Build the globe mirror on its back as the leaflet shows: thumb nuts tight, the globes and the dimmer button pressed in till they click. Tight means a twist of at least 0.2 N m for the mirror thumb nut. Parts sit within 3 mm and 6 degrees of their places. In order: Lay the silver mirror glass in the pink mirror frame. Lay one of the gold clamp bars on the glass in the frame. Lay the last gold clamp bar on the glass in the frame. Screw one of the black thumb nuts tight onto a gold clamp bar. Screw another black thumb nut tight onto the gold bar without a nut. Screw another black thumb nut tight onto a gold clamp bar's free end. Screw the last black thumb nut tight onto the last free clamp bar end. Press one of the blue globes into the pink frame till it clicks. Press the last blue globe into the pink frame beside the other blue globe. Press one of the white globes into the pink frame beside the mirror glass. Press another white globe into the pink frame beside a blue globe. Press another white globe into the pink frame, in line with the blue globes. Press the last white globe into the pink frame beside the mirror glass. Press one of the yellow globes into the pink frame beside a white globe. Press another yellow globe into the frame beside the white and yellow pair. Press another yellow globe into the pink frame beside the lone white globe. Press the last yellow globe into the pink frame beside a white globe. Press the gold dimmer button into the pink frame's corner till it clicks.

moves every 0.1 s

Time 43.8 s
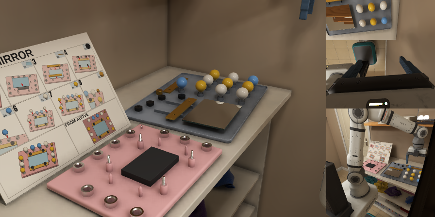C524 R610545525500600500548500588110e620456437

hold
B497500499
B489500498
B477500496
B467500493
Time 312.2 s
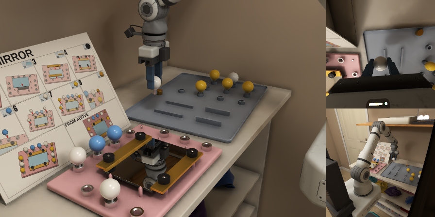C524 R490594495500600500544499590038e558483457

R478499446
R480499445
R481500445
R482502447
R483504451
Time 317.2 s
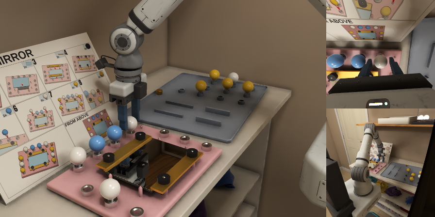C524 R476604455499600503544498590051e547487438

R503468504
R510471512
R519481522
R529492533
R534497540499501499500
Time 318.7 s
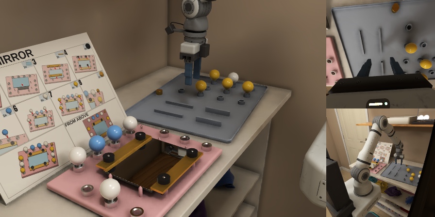C524 R521594509499600501545499589055e575473462

R538500543500501499500
R538500544
R537500544
R538500544
R538500544500500500500
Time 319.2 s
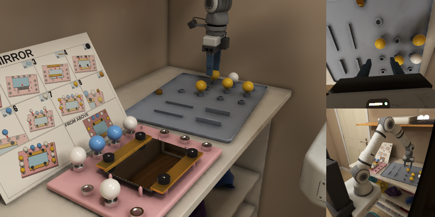C524 R541594531500600501546500589055e583475473

R538500544
R537500544
R537500543500501499500
R534503539
R528508532
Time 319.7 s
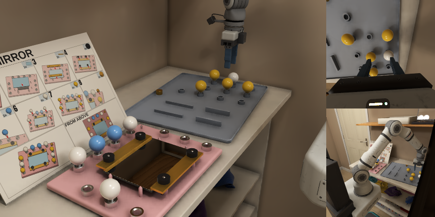C524 R559594553500600500547500588055e591481485

R519512522
R509516511
R503514504
hold
hold
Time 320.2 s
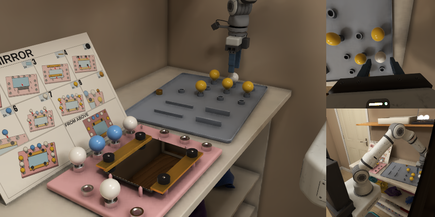C524 R564601560500600500547500588055e592486490

hold
hold
R500506499
R500513499
R500520499
R500522500
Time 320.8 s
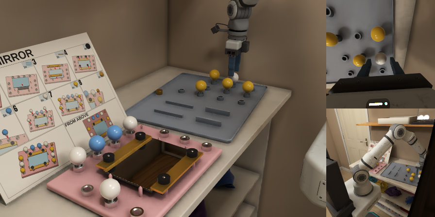C524 R564605559500600500547500588055e592488492

R500518499
R500513499
R500507500
hold
hold
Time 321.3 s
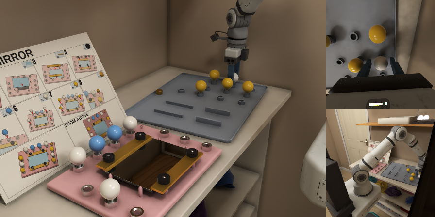C524 R564611559500600500547500588055e591491494

R500500500500500500460
R500500500500500500460
R500500500500500500460
hold
R500499499500500500460
R500500499500500500490
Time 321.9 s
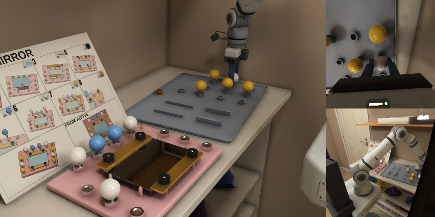C524 R564611559500600500547500588038e591491494

R500500500500500500490
R500500500500500500490
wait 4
R500490500
R500479500
R500464499
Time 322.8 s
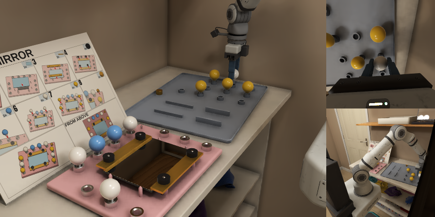C524 R564606559500600500547500588038e591489493

R499457497
R495458489
R490468479
R483482465
R478492454
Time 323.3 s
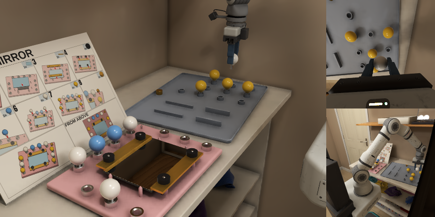C524 R559590549500600500547499588038e592478482

R476498448
R476499447
R476500447
R475500446
R475500446
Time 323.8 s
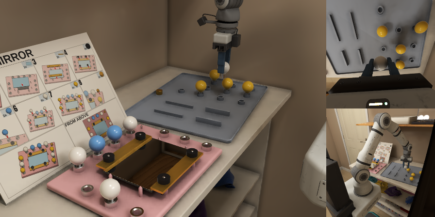C524 R547590521501600501547499588038e588469467

R475499447
R475499447
R475500447
R476500447
R476500447
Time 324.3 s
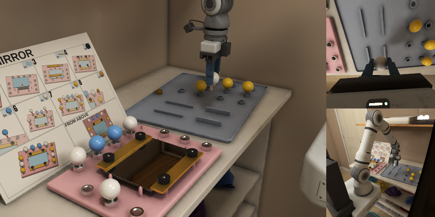C524 R536590497501600501547499588038e585465453

R475500447
R474500447
R475499447
R475499447
R475500447
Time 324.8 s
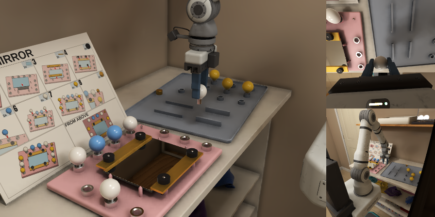C524 R522590467501600501547499588038e581463441

R475502449
R478507455
R483514464
R488522476
R492526486
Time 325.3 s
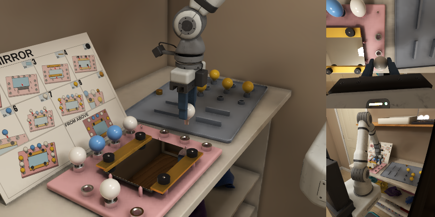C524 R513596448501600501547499588038e573466434

R496524494
R499519498
R500511500
R500504500
hold
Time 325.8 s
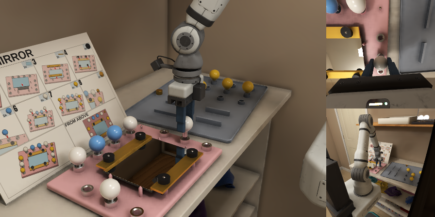C524 R512603447500600500547500588038e566470434

hold
hold
hold
R500501500503500500500
R500503500505500500500
R500505500505500500500
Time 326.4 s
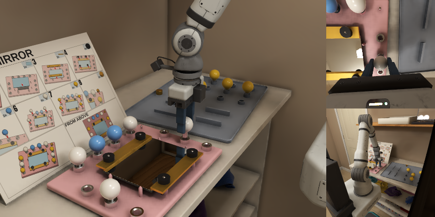C524 R512604447500600505547496588038e566470433

R500505500
R500506500
R501506500
R501506501
R500506501
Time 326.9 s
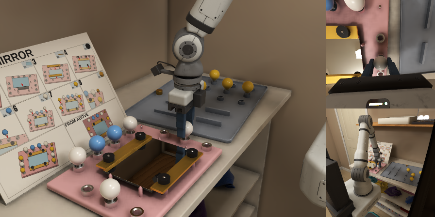C524 R513607447500600506547495588038e564471433

R500506501
R500506501
hold
R501505502
hold
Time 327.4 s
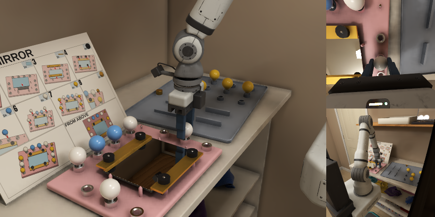C524 R512608447500600505547496588038e563472434

R500500500500500500500
R500500501500500499500
hold
hold
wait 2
R501499501502500499500
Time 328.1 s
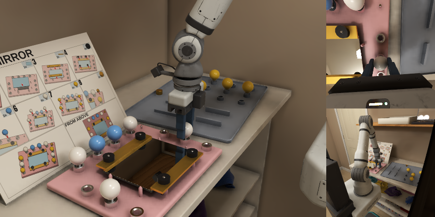C524 R512608447500600504547496588038e563472434

hold
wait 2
R501499501502500499514
R501499501502500499512
hold
hold
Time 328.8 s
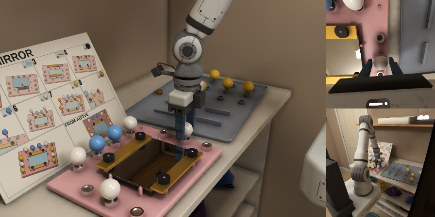C524 R513608447500600505547495588050e563471434

hold
R500500500500500500500
R500495500
R500487500
R500475501500501500500
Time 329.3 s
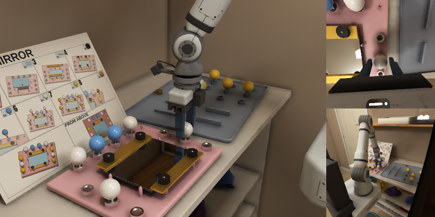C524 R513606447501600506547495588050e565470433

R501465502
R502464510499501500504
R505472521499502500500
R507484535
R510494546499502500500
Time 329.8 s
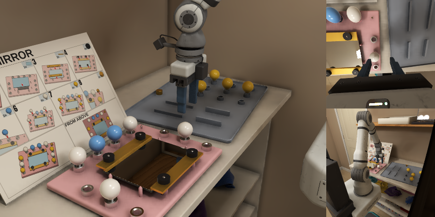C524 R514591455500600505549496587054e576464435

R511498552499503500500
R512500555
R512500555500502500500
R513500555500503500500
R512500555500503500500
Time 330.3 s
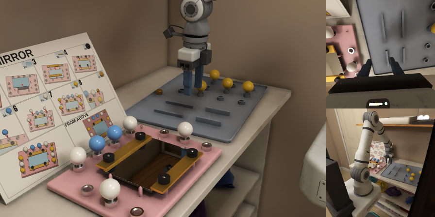C524 R520590483500600503553498585054e577466447

R512500555499503500500
R512500555
R512500555500502500500
R512500554500503500500
R512500554
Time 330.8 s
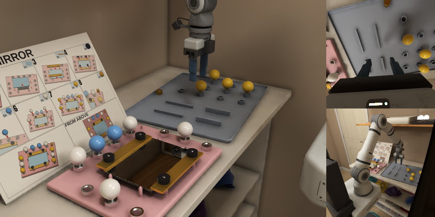C524 R526590511500600501557499582054e578471461

R512501554500502500500
R511502553500502500500
R509508545
R507517533500501500500
R505522519
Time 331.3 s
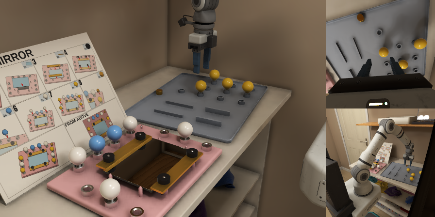C524 R531594535500600500559500581054e578480476

R502521508
R500514502
R500507500
hold
hold
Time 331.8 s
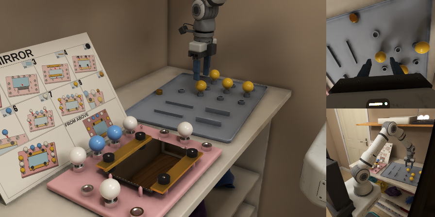C524 R532600537500600500559500581054e576484479

hold
R500506499
R500513499
R500519499
R500521500
R500519500
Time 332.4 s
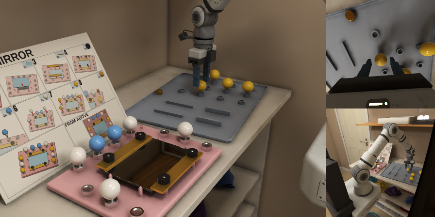C524 R531606537500600500559500581054e574487481

R501514500
R500507500
hold
hold
R500499500500500500460
R501499500500500500460
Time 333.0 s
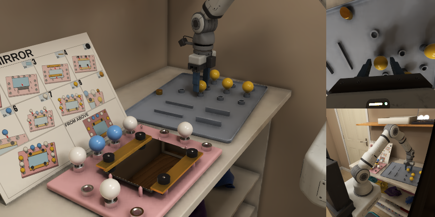C524 R532611537500600500559500581054e573489483

R501500500500500500460
R500500500500500500460
R500500500500500500460
R500500500500500500490
R500500500500500500490
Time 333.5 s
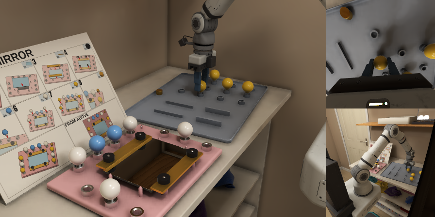C524 R532611537500600500559500581037e573489483

R500500500500500500490
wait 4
R500491500
R500481499
R500467498
R498461496
R494465488
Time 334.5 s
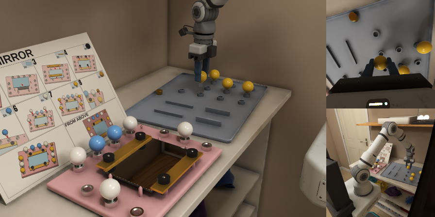C524 R531600536500600500559500581037e576483478

R489476478500499500500
R482488465
R477496455
R474500450500499500500
R474500449
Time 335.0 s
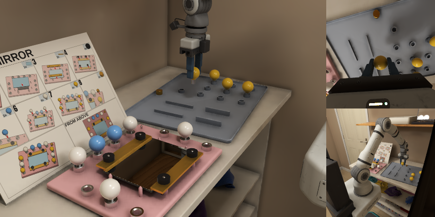C524 R522593518500600501558499581037e574476467

R475499449499499500500
R475500449499499500500
R474500450499498500500
R474500450
R474500449
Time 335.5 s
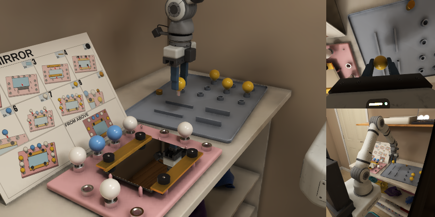C524 R509593492500600501556499583037e569474454

R474500449500499500500
R474500449500498500500
R474500450
R474500450
R474500450499499501500
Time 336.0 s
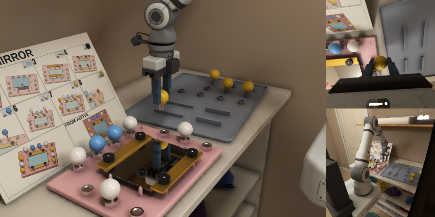C524 R496593466501600501555499584037e562474442

R474500449499498501500
R474499449
R474499449500499500500
R474500450500499500500
R474500450
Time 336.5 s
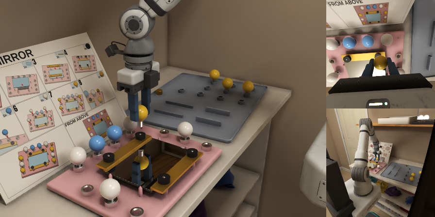C524 R483593440500600501553499585037e555477430

R473500450499499500500
R474500449499498500500
R474500449
R474500449
R474501450
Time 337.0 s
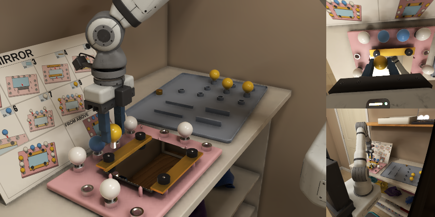C524 R470593414501600501551499586037e548484418

R475502452500499500500
R477505456
R483513467499499501500
R489520479
R495521491
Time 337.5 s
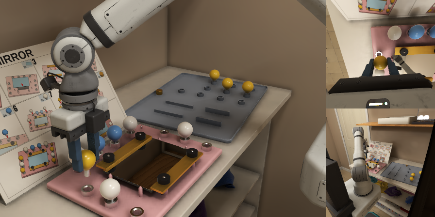C524 R460598395500600500550499587037e540494408

R498518496500500500500
R500510499
R500504500
hold
hold
hold
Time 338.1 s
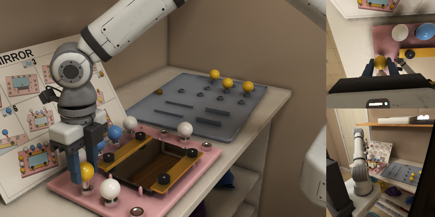C524 R459603394500600500550499587037e538497408

R502501500
R502502499
R502504499
R501505499
R500506500
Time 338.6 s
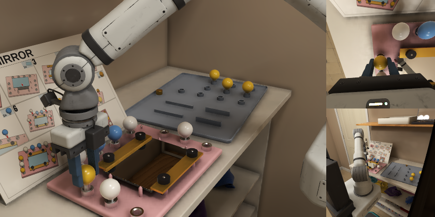C524 R460605393500600500550499587037e538497407

R500505500
R500505500
R500505500
R500505500
R500505500
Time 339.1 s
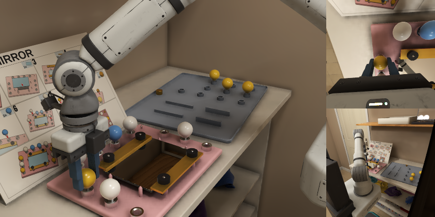C524 R460607393500600501550499587037e537499407

R500505500
R500505500
R500506500
hold
hold
R500507500
hold
R499501500
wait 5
R500500500
hold
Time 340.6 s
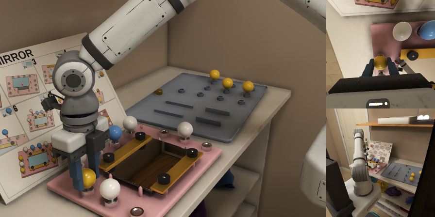C524 R460607393500600501550499587037e537499407

hold
hold
hold
R500500500500500500514
R500500500500500500513
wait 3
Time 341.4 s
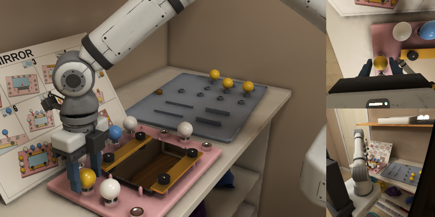C524 R460607393500600501550499587050e537499407

hold
R500495500
R500486500
R501475502500500501504
R504467505
R510470514
